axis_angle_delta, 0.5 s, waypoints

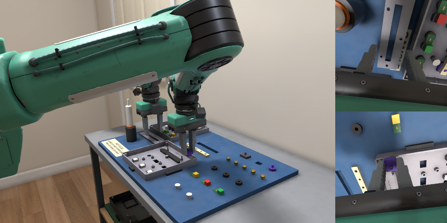R 584 -103 73, 1 0 -100, -100 -4 -1, 20. L 592 160 55, 0 0 -100, 100 4 0, 49. Base. Camera 156 -785 438, 45 85 -28, 87 -48 -5

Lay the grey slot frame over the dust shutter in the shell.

right position: -6.5 3.6 -2.6; rotation: 0.40 0.91 -0.07 0.3; gripper: 0.0
left position: 0.0 0.1 -0.1; rotation: 0.84 -0.38 0.39 0.2
base: 0.0 0.0 0.0
